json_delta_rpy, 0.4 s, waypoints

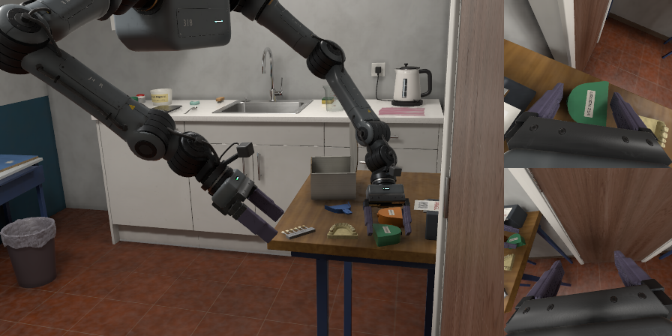R 473 -335 198, 69 28 -66, 38 -93 0, 94. L 568 105 30, 31 -58 -75, -88 -48 1, 88. Base. Camera 939 -1113 572, -52 81 -28, 85 53 -5

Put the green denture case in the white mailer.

{"right": {"position": {"x": -0.3, "y": 0.1, "z": -0.4}}, "left": {"position": {"x": 1.2, "y": -2.7, "z": -5.1}, "rotation": {"roll": 0.1, "pitch": -0.2, "yaw": 0.6}}, "base": {"forward": -0.2, "left": 0.2, "turn_left": 0.0}}
